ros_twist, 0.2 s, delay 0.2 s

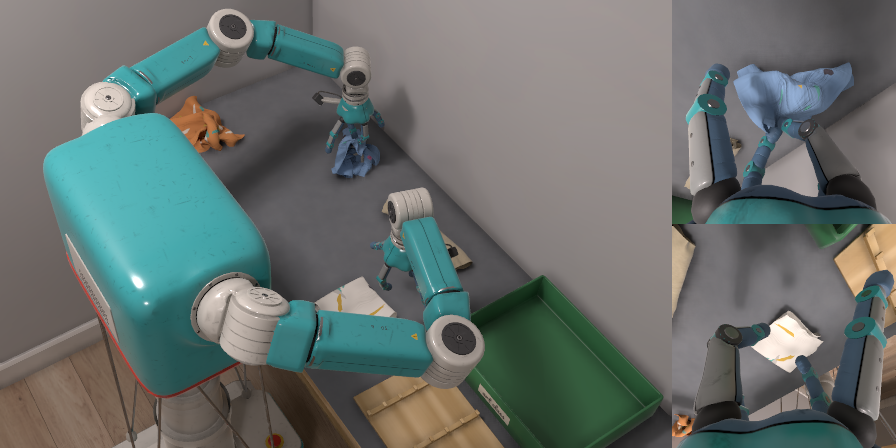R 420 -177 137, 0 1 -100, -100 0 0, 44, tips 0 -29 123, 93 0 111, 0 29 123, -93 0 111. L 603 246 95, 5 1 -100, 0 100 1, 0, tips 0 0 122, 75 0 122, 0 -12 122, -76 0 122. Base. Camera -270 -937 1484, 37 53 -76, 83 -55 2

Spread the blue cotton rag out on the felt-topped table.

right_twist: {linear: {x: 0.000, y: 0.000, z: 0.000}, angular: {x: 0.00, y: 0.00, z: 0.00}}
right_gripper: {position: 0.044}
right_thumb: {thumb_x: 0.000, thumb_y: 0.000, thumb_z: 0.000}
right_index: {index_x: 0.000, index_y: 0.000, index_z: 0.000}
right_middle: {middle_x: 0.000, middle_y: 0.000, middle_z: 0.000}
right_ring: {ring_x: 0.000, ring_y: 0.000, ring_z: 0.000}
left_twist: {linear: {x: -0.005, y: -0.002, z: 0.046}, angular: {x: -0.02, y: 0.01, z: 0.00}}
left_gripper: {position: 0.000}
left_thumb: {thumb_x: 0.000, thumb_y: 0.000, thumb_z: 0.000}
left_index: {index_x: 0.000, index_y: 0.000, index_z: 0.000}
left_middle: {middle_x: 0.000, middle_y: 0.000, middle_z: 0.000}
left_ring: {ring_x: 0.000, ring_y: 0.000, ring_z: 0.000}
cmd_vel: {linear: {x: 0.000, y: 0.000}, angular: {z: 0.00}}
